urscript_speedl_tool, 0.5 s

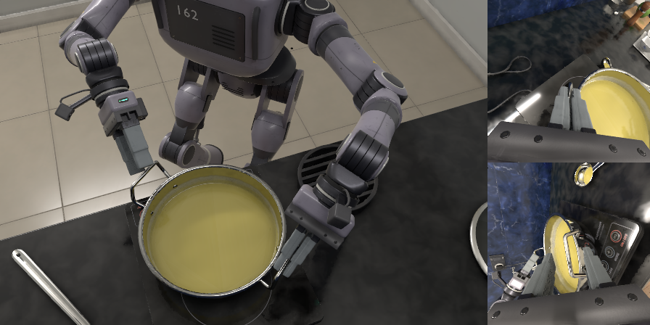R -186 672 456, 38 50 -78, -46 83 31, 46. L 69 680 270, -52 65 -55, -82 -19 54, 7. Camera 868, 0 83 56, 100 0 0

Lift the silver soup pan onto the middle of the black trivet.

speedl(in_tool([0.000, 0.001, 0.033, 0.01, 0.00, -0.01]), a=5) # right
rq_move(239) # right
speedl(in_tool([0.000, -0.001, 0.000, 0.00, 0.00, 0.00]), a=5) # left
rq_move(255) # left
